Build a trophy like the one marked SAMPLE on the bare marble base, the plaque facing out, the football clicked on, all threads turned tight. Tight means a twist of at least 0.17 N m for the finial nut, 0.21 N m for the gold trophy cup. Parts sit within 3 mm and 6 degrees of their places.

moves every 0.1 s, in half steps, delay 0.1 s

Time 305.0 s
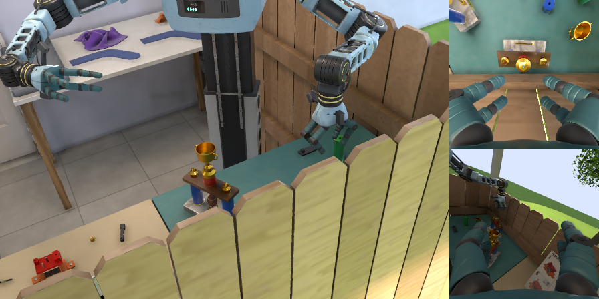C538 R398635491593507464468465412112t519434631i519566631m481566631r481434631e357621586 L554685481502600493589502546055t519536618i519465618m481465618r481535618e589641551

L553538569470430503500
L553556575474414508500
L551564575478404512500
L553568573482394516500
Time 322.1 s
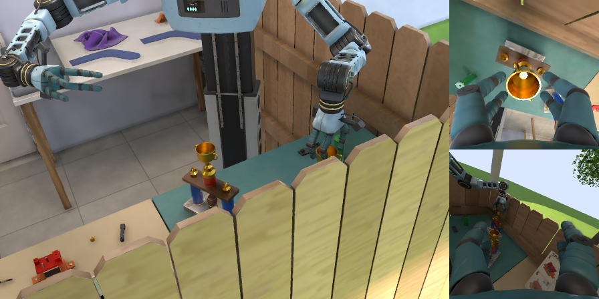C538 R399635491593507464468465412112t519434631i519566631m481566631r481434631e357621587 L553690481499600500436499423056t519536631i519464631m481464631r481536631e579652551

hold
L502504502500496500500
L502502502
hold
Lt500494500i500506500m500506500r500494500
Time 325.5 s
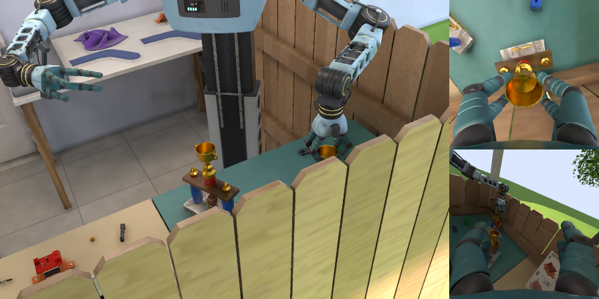C538 R399635491593507464468465412112t519434631i519566631m481566631r481434631e357621586 L553693481500600500600500510035t519525630i519474631m481473631r481527631e590635548

L500498500498642500500
L498498500498642500500
L498498500500642500500
L498498502500644500500
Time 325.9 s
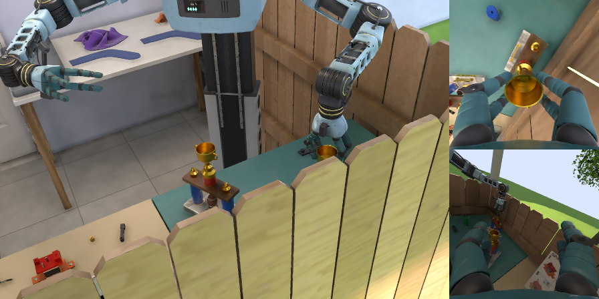C538 R399635491593507464468465412112t519434631i519566631m481566631r481434631e357621586 L553693481500600500576500435035t519525630i519474631m481473631r481527631e591633547

L498498500500644500500
L498498500498642500500
L498496500498634500500
L498496500498598500500
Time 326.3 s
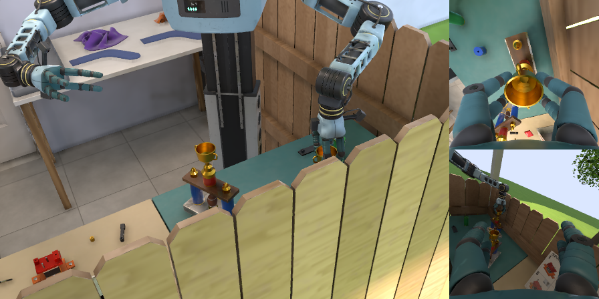C538 R399635491593507464468465412112t519434631i519566631m481566631r481434631e357621586 L553693481500600500505500400035t519525630i519474631m481473631r481527631e591632547

hold
L498498502500522500500
hold
Lt500489497r500477492
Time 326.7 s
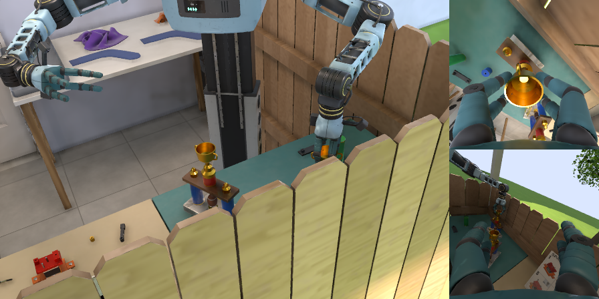C538 R399635491593507464468465412112t519434631i519566631m481566631r481434631e357621587 L553693481500600500463500407035t519525630i519474631m481473631r481527631e591631547

hold
Lt500494499i500511497m500512497r500488497
Lt499500500i500501500m500499500r500501500
Lt499502500i500498500m500498500r500502500
Lt500504500i500496500m500496500r500504500
L500500502t500509500i500492500m500493500r500508500
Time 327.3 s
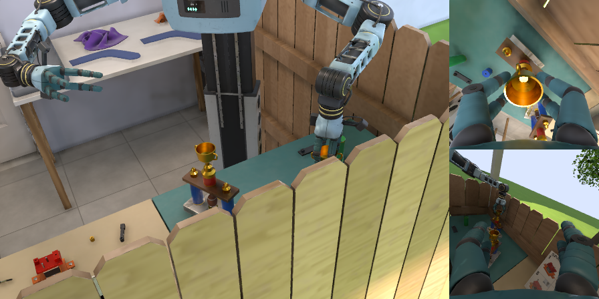C538 R399635491593507464468465412112t519434631i519566631m481566631r481434631e357621587 L553693480500600500462500407040t519527630i519471631m481470631r481529631e591631547

Lt500509500i500492500m500492500
Lt500506500m500496500r500505500
Li500498500
L500492502500492500500
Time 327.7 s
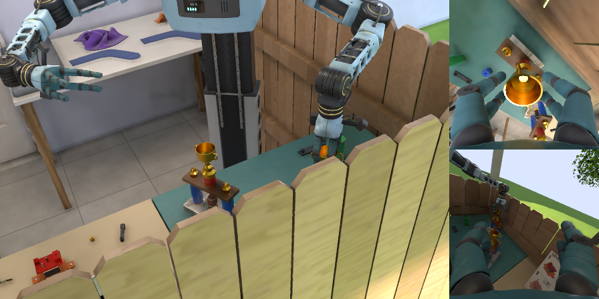C538 R398635491593507464468465412112t519434631i519566631m481566631r481434631e357621587 L553693480500600500462500407056t519536630i519464631m481464631r481536631e591631547

L500472502500476500500
L500464502500456500500
L500472502500438500500t500500501
L502498504500430500500
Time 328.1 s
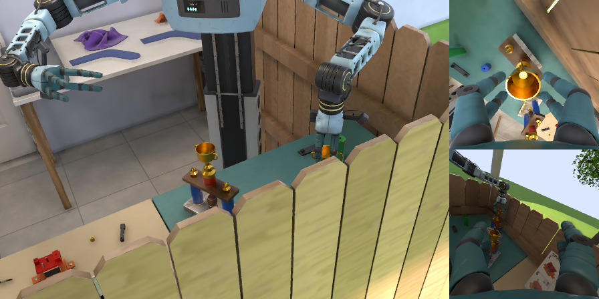C538 R399635491593507464468465412112t519434631i519566631m481566631r481434631e357621587 L553689480500600500477500403056t519536630i519464631m481464631r481536631e592630547

L502526502500436500500
L502538502500452500500
L500530502500472500500
hold
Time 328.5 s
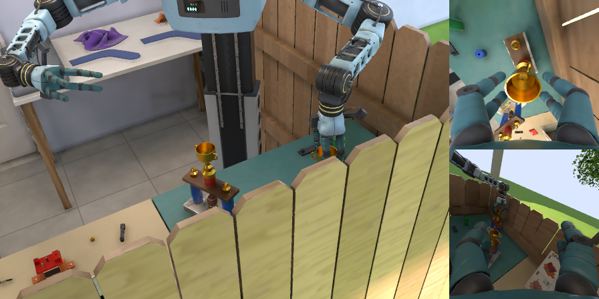C538 R399635491593507464468465412112t519434631i519566631m481566631r481434631e357621587 L553692480500600500510500401056t519536631i519464631m481464631r481536631e591631547

hold
hold
hold
Lt500488500i500512500m500512500r500488500
hold
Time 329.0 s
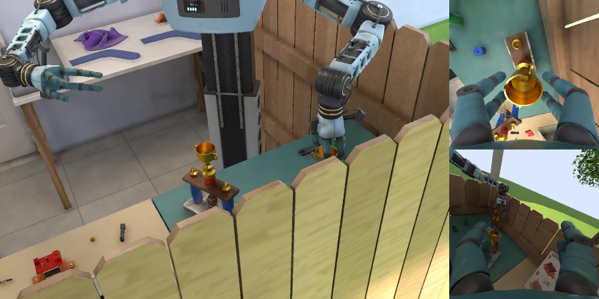C538 R399635491593507464468465412112t519434631i519566631m481566631r481434631e357621587 L553693481500600500513500401056t519536631i519464631m481464631r481536631e591632547

Lt500492499i500508500m500508500r500492500
Lt500497499i500507499m500506499r500494499
Lt499491497i500516496m500515496r500486496
Lt499485495i500525492m500524492r500477492
L500500502500516500500m500524492
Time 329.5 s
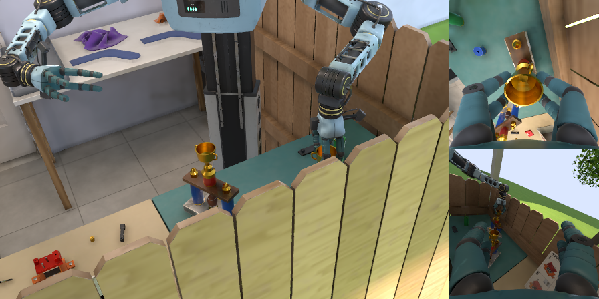C538 R399635491593507464468465412112t519434631i519566631m481566631r481434631e357621587 L553693481500600500513500401037t519526631i519472631m481473631r481526631e591632547

L500500502500544500500t500486496i500524492
L500498502498570500500
L500498502498586500500
L502498502498578500500
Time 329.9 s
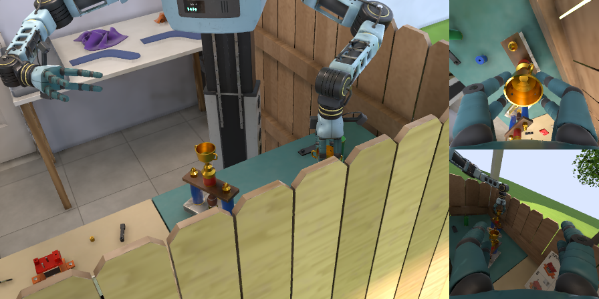C538 R399635491593507464468465412112t519434631i519566631m481566631r481434631e357621587 L553693481500600500488500401036t519525630i519473631m481473631r481525630e591632547

L502500502500550500500
L502500502500524500500
hold
hold
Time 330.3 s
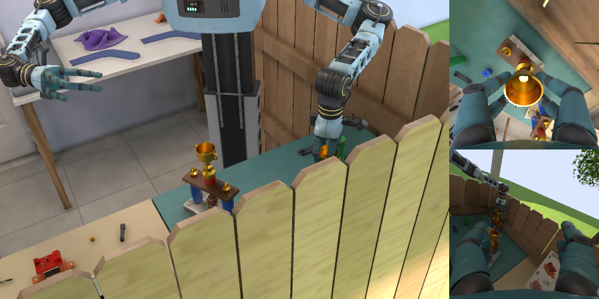C538 R398635491593507464468465412112t519434631i519566631m481566631r481434631e357621587 L553693481500600500461500408036t519525630i519473631m481473631r481525630e591631547

hold
Lt500490497i500518494m500517495r500484495
Lt500497499i500506499m500506499r500494499
Lt500501500i500499500m500499500r500501500
Lt500503500i500497500m500497500r500503500
Lt500505500i500495500m500495500r500505500
Lt499509500i500492500m500491500r500509500
L500500502i500494500m500491500
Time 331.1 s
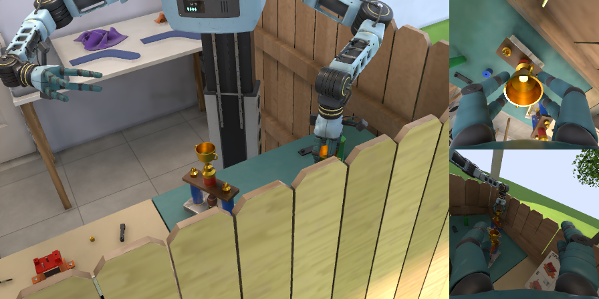C538 R398635491593507464468465412112t519434631i519566631m481566631r481434631e357621587 L553693481500600500461500408043t519529630i519470631m481470631r481529631e591631547

Lt500504501m500496500r500505500
L500498502500498500500i500499500
L500482502500484500500m500501500
L500466502500464500500
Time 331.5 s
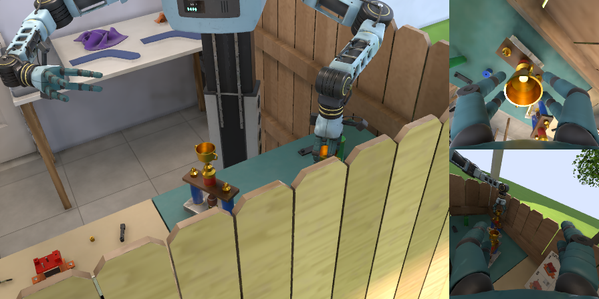C538 R399635491593507464468465412112t519434631i519566631m481566631r481434631e357621587 L553693480500600500461500408055t519536631i519464631m481463631r481536631e591631547

L500468502500430500500
L500482504500400500500
L502494502500378500500
L500500502500368500500e498500498
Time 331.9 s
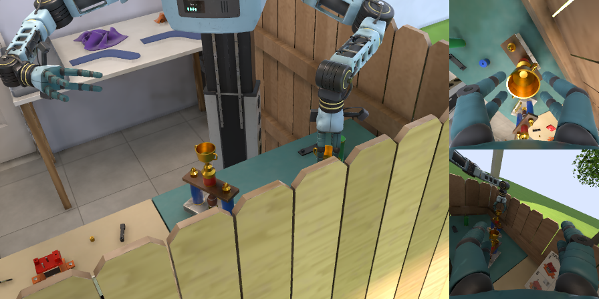C538 R399635491593507464468465412112t519434631i519566631m481566631r481434631e357621587 L553688481500600500492500400055t519536631i519464631m481463631r481536631e592630547

L500502502500364500500
L500502502500364500500
L500502504500364500500
L500500504500364502500
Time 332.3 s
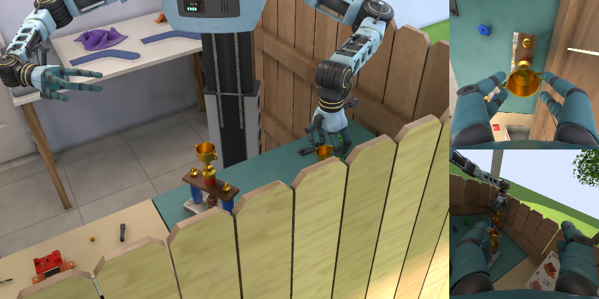C538 R399635491593507464468465412112t519434631i519566631m481566631r481434631e357621587 L553688480500600500563500422055t519536631i519464631m481464631r481536631e592630547

L500500502500362502500
L500500502500362500500
L502502502502364500500
L502502502500364500500
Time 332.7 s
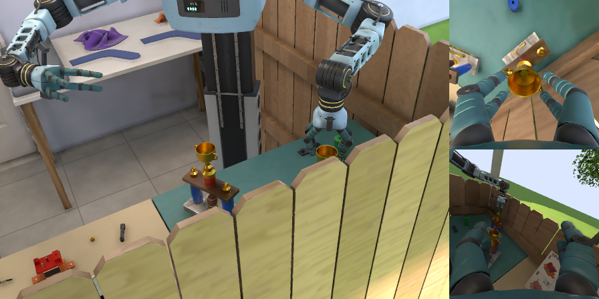C538 R399635491593507464468465412112t519434631i519566631m481566631r481434631e357621587 L553688481500600500599500489055t519536631i519464631m481464631r481536631e591632547

L502502502500364500500
L500502504500364500500
L500500502500364500500
L500500502500362500500
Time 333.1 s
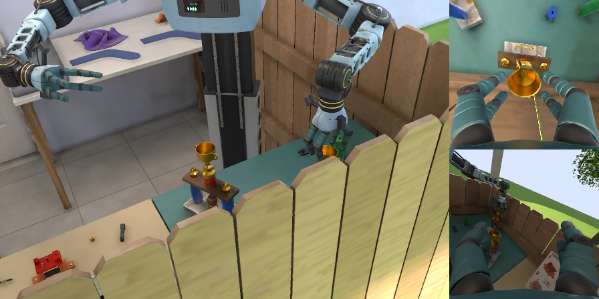C538 R399635491593507464468465412112t519434631i519566631m481566631r481434631e357621587 L553688481500600500579500561055t519536631i519464631m481464631r481536631e590634548

L500502502500362502500
L500502502500364502500
L502502502500364500500
L502502504500364500500
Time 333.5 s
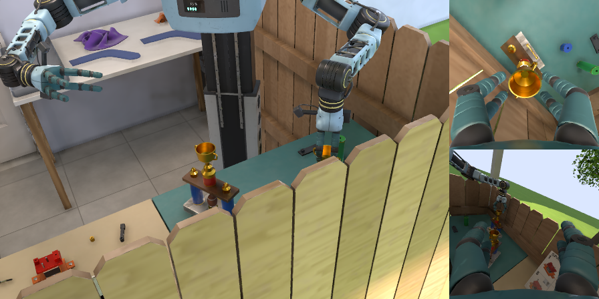C538 R399635491593507464468465412112t519434631i519566631m481566631r481434631e357621587 L553688480499600500514500599055t519536631i519464631m481464631r481536631e589637548

L500502504500364500500e494512500
L500502504500364500500
L500500502500364500500
L500500502500362500500
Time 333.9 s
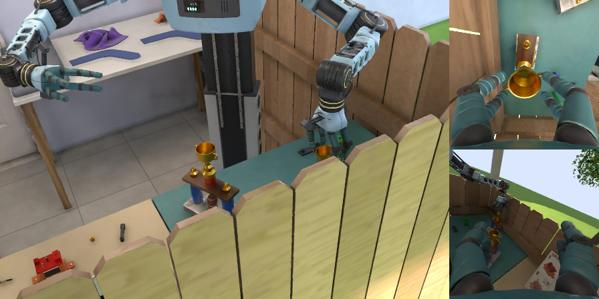C538 R399635491593507464468465412112t519434631i519566631m481566631r481434631e357621587 L553688481499600500441500580055t519536631i519464631m481464631r481536631e588639549

L500502502500362500500
L500502502500362500500
L500502504500364500500
L502504502500368500500
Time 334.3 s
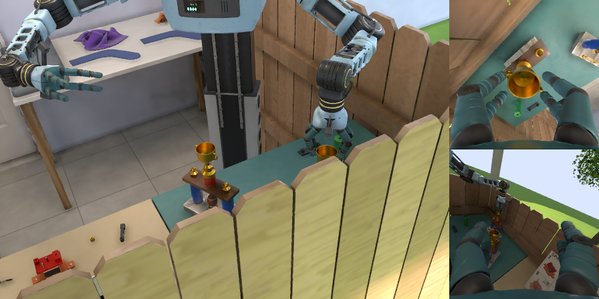C538 R399635491593507464468465412112t519434631i519566631m481566631r481434631e357621587 L553688480499600500401499515055t519536631i519464631m481464631r481536631e586643549

L500520504500392498500
L500536504500420500500
L500534502500454498500
L500524502500478500500
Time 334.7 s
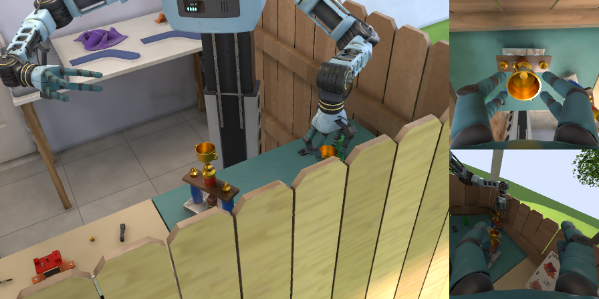C538 R399635491593507464468465412112t519434631i519566631m481566631r481434631e357621587 L553690481499600500412499453055t519536631i519464631m481464631r481536631e584647550

L500510502
hold
hold
hold
hold
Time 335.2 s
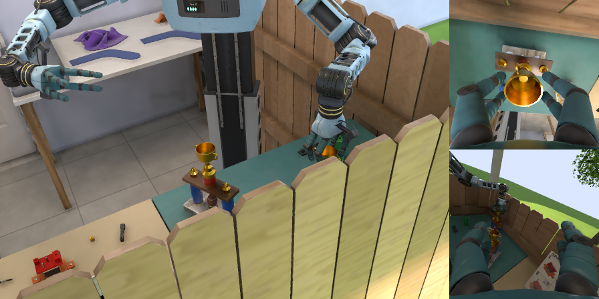C538 R399635491593507464468465412112t519434631i519566631m481566631r481434631e357621587 L553693481499600500417499444055t519536631i519464631m481464631r481536631e583649551

Lt499488500i500512500m500512500r500488500
hold
Lt500493500i500508500m500508500r500492500
Lt500497499i500507499m500507499r500494499
Lt500491497i500516496m500516496r500485496
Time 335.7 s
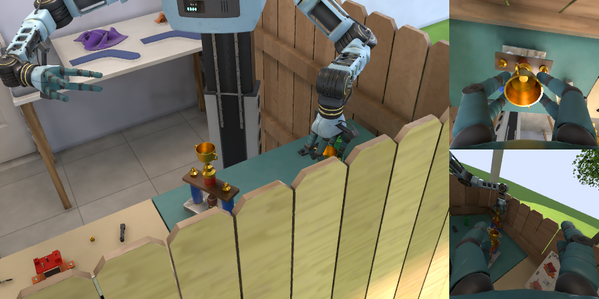C538 R399635491593507464468465412112t519434631i519566631m481566631r481434631e357621587 L553693481499600500417499444038t519527631i519472631m481471631r481528631e583649551

Lt500484495i500525492m500525492r500476492
L500500502500524500500t500485495
L500500502500566500500i500523492
L500500502500606500500
L502500502500630500500
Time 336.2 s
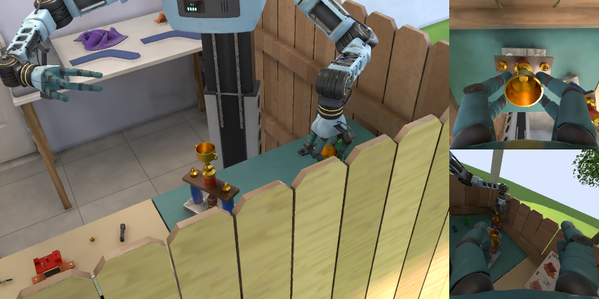C538 R399635491593507464468465412112t519434631i519566631m481566631r481434631e357621587 L553693481500600500407500462035t519525630i519473631m481473631r481526630e583648551

L502500502498640500500
L502498502498642500500
L502500502498642500500
L502500500500642500500
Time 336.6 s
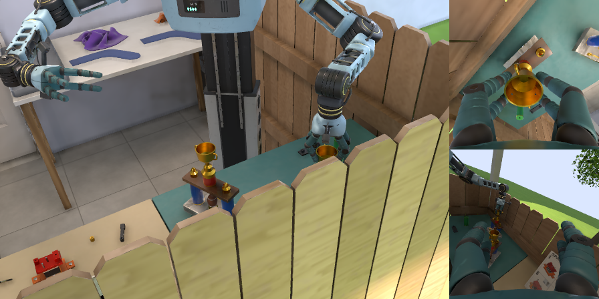C538 R398635491593507464468465412112t519434631i519566631m481566631r481434631e357621587 L553693481500600500408500538035t519525630i519474631m481473631r481526630e586644550

L502498500500642500500
L502498500500642502500
L502498500500642502500
L502498500500642502500
